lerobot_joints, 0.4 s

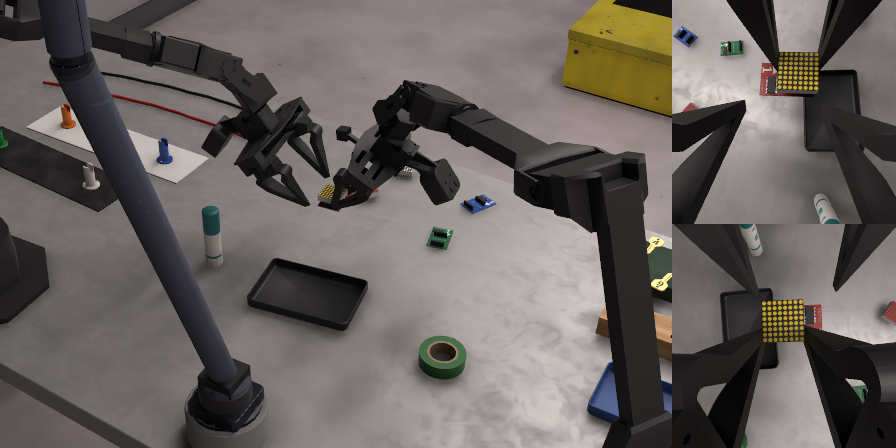R joints 54 26 76 22 59 131, 330 14 137, -5 48 -88, 100 9 -1, 31. L joints 48 9 104 28 39 124, 336 68 136, 11 -57 -81, -99 -7 -9, 66. Camera -643 -467 905, 71 36 -60, 46 -89 1
{"right_j1.pos": 54.1, "right_j2.pos": 25.5, "right_j3.pos": 75.5, "right_j4.pos": 22.2, "right_j5.pos": 58.6, "right_j6.pos": 130.9, "right_grip.pos": 47, "left_j1.pos": 48.4, "left_j2.pos": 8.6, "left_j3.pos": 103.7, "left_j4.pos": 27.8, "left_j5.pos": 39.3, "left_j6.pos": 123.6, "left_grip.pos": 100}

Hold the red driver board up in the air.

{"right_j1.pos": 54.1, "right_j2.pos": 25.5, "right_j3.pos": 75.5, "right_j4.pos": 22.2, "right_j5.pos": 58.6, "right_j6.pos": 130.9, "right_grip.pos": 32, "left_j1.pos": 51.1, "left_j2.pos": 12.2, "left_j3.pos": 99.9, "left_j4.pos": 25.7, "left_j5.pos": 38.5, "left_j6.pos": 127.2, "left_grip.pos": 100}
